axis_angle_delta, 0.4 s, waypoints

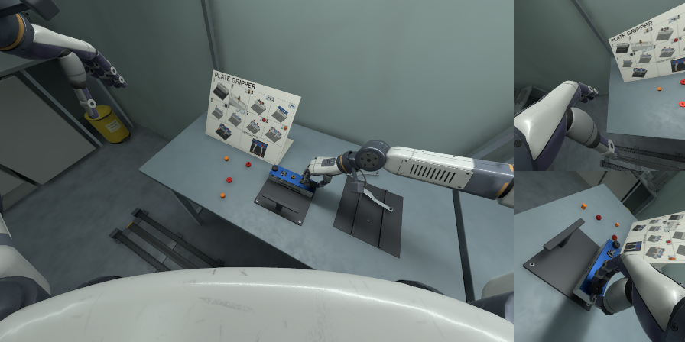R 452 -204 82, 1 0 -100, 38 92 0, 17, tips 13 29 124, 24 60 125, 6 61 125, -10 41 56, -22 41 51. L 471 336 413, 0 0 -100, -100 0 0, 96, tips 15 12 123, 21 -106 124, 4 -106 125, -13 -107 122, -28 -104 102. Camera 121 0 627, 58 1 -82, 1 -100 0

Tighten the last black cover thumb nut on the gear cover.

right position: 0.0 0.1 0.0; rotation: 0.00 0.01 -1.00 32.7; gripper: 0.2; thumb: 0.4 1.5 -0.4; index: -0.2 -0.8 -0.3; middle: -0.1 -0.5 -0.2; ring: 0.0 0.2 -0.1; little: 0.0 0.0 0.0
left position: 0.1 0.0 0.0; rotation: 0.38 0.85 -0.38 0.1
